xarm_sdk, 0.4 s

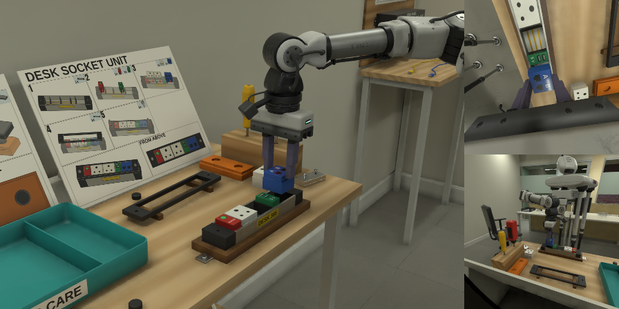R 648 182 897, 1 0 -100, 93 36 1, 40. Base. Camera -115 748 1281, 80 -48 -35, -51 -86 1
arm.set_servo_cartesian([648.0, 181.8, 896.6, 179.6, -0.1, 110.9])
arm.set_gripper_position(307)
base.move(0.0, 0.0, 0.0)

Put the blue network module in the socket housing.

arm.set_servo_cartesian([647.6, 180.8, 891.8, 179.7, 0.0, 110.7])
arm.set_gripper_position(238)
